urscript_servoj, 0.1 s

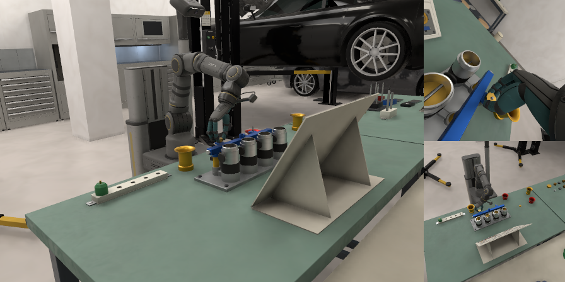R joints 18 11 12 93 -39 78 97, 455 -152 123, 1 2 -100, -7 -100 -2, 16, tips 14 24 104, 17 52 106, 4 54 105. Torso joints 429. Base. Camera 1188 -921 419, -68 68 -28, 71 70 -4
servoj([0.3061, 0.1881, 0.2048, 1.6161, -0.6795, 1.3693, 1.6924])
rq_move(204)
set_thumb([0.014, 0.024, 0.104])
set_index([0.017, 0.052, 0.106])
set_middle([0.004, 0.054, 0.105])
set_torso([0.429])
set_base([0.000, 0.000, 0.0000])

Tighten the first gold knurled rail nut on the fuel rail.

servoj([0.2369, 0.4935, 0.1288, 1.1980, -0.5681, 1.8581, 2.2081])
rq_move(252)
set_thumb([0.015, 0.037, 0.100])
set_index([0.016, 0.038, 0.101])
set_middle([0.004, 0.047, 0.102])
set_base([0.000, 0.000, 0.0003])
